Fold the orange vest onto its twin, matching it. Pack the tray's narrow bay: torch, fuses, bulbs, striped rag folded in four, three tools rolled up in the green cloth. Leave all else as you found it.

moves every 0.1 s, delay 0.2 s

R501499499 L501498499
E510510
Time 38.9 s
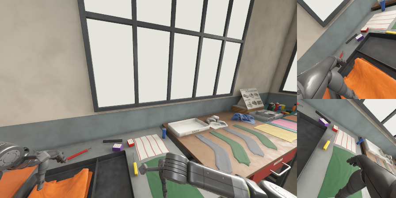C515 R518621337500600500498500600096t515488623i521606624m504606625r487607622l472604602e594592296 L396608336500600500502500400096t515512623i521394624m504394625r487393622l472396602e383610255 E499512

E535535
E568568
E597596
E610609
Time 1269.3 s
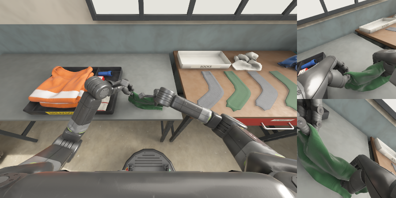C555 R508634336493600500503500600009t514524624i523551626m505546625r487551621l473561609e582605283 L471614336537593502493505400000t515455622i521442626m504448624r487450622l473448610e408617264 E500552

R501491499 L500497499
R501491500 L500497499
R500491500499500501500
R500492499 L500498499
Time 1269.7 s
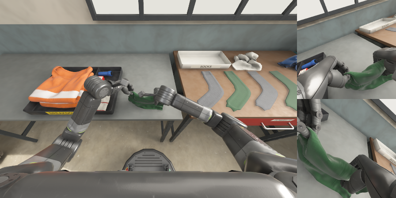C555 R508631335493600500503500600009t514524624i523551626m505546625r487551621l473561609e582605284 L471613336537593502493505400000t515455622i521442626m504448624r487450622l473448610e408617264 E500552

R500493499i497485494 L500498499
R500494499
R500495499i495486494 L500498499500500499500
hold
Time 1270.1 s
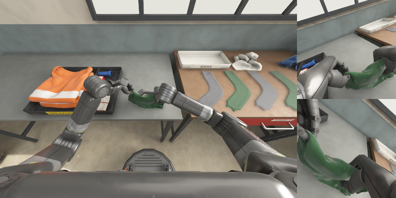C555 R508629336493600499503501600008t514524624i526550626m505545625r487551620l473561609e582604284 L471613336537593502493505400000t515455622i521442626m504448624r487450622l473448610e408617264 E500552

hold
hold
Ri499485494
hold
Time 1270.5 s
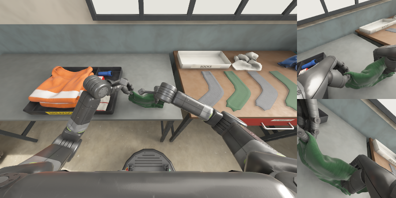C555 R508628336493600499503501600009t514524624i520551626m505545625r488550620l473561609e582604285 L471613336538592502493505400000t515455622i521442626m504448624r487450622l473448610e408617264 E500552

hold
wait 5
R501497500 L500497499
R501495500501499500500 L500495499
R501493500 L501493498500499500500
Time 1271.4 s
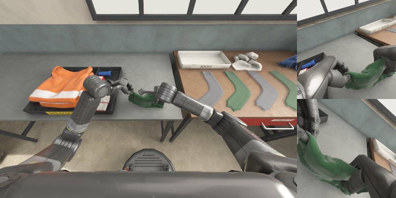C555 R508628336493600499503501600008t514524624i520551626m505545625r488550620l473561609e582604284 L471613336538592502493505400000t515455622i521442626m504448624r487450622l473448610e408617264 E500552

R500492500500498500500 L501492498500498500500
R500490500500497500500 L501491497500497500500
R501488500500497500500 L501489497500497501500
R501487500500497500500 L501488497500497501500
